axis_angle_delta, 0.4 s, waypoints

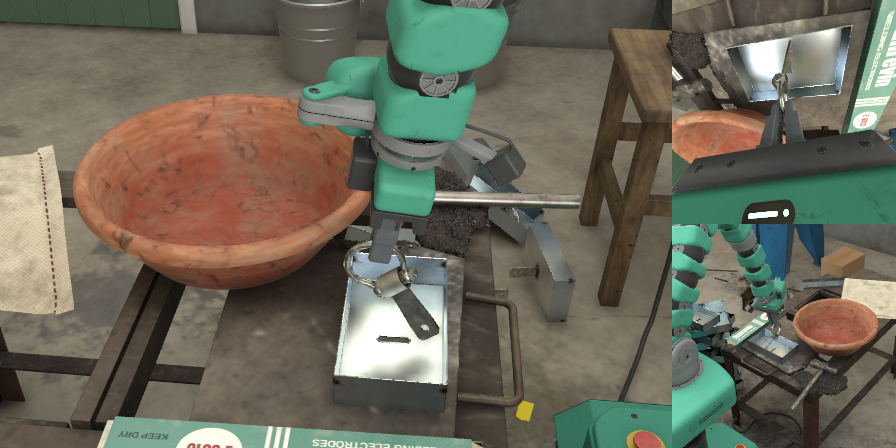R 541 29 124, 16 -12 -98, -5 99 -13, 6. Camera 521 632 592, 8 -80 -59, -99 -10 0

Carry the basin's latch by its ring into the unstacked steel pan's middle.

position: -1.2 -3.7 1.6; rotation: 0.17 -0.98 0.06 16.5; gripper: 0.0
